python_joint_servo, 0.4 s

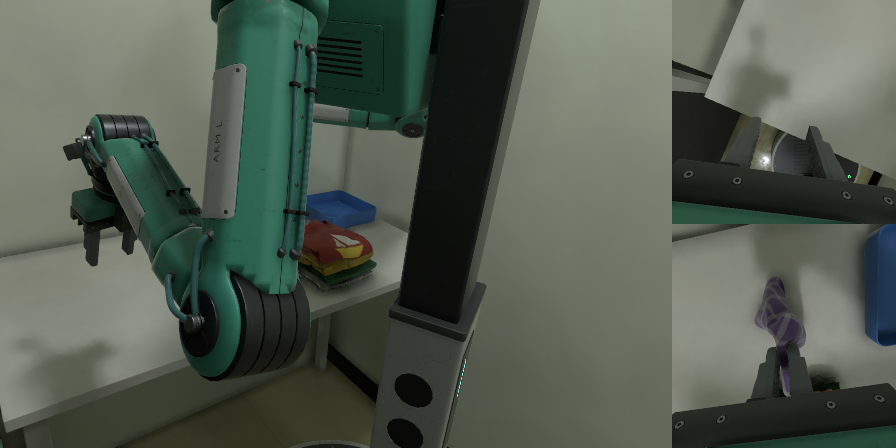R joints 6 43 -19 100 40 -88 46, 486 -408 189, 6 -3 -100, -43 -90 0, 11. L joints -17 24 -13 130 14 -89 15, 375 241 233, 31 -6 -95, -19 -98 0, 50. Torso joints 921. Base. Camera -238 712 603, 38 -84 -38, -89 -44 9
right.servo_j([0.104, 0.752, -0.326, 1.750, 0.693, -1.534, 0.802])
right.gripper.move(0.011)
left.servo_j([-0.289, 0.411, -0.232, 2.274, 0.245, -1.557, 0.256])
left.gripper.move(0.050)
torso.move(0.921)
base.move(0.000, 0.000, 0.000)

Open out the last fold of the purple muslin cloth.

right.servo_j([0.088, 0.770, -0.310, 1.749, 0.707, -1.523, 0.790])
right.gripper.move(0.005)
